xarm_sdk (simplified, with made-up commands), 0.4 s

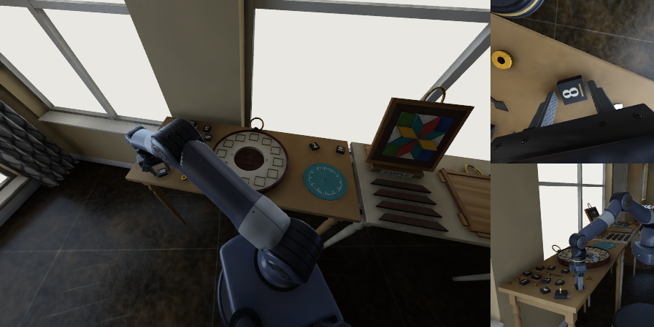R 581 362 19, 0 0 -100, -16 99 0, 54. Base. Camera 10 132 734, 56 -18 -81, -30 -95 0
arm.set_servo_cartesian([581.1, 362.1, 19.0, -179.8, -0.2, -170.6])
arm.set_gripper_position(416)
base.move(0.0, 0.0, 0.0)

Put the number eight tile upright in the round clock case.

arm.set_servo_cartesian([580.7, 362.5, 17.4, -179.8, -0.2, -170.6])
arm.set_gripper_position(107)
